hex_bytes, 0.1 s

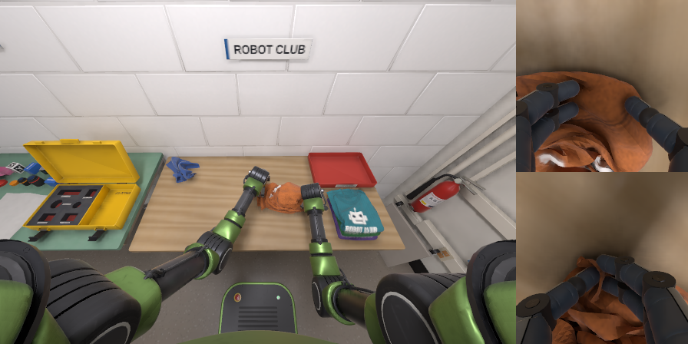R 257 837 415, -7 100 0, -76 -5 -65, 0, tips 0 -10 145, 12 3 147, -12 5 147. L 23 828 516, 3 100 0, 16 -1 99, 44, tips 0 31 145, 12 -30 147, -12 -30 147. Base. Head 0 52. Camera 856, 0 79 61, 100 0 0

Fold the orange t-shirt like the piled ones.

800800800800800800FFF800800800800800800800800800800800800800800800A7A800800800800800800800800800800800800800800
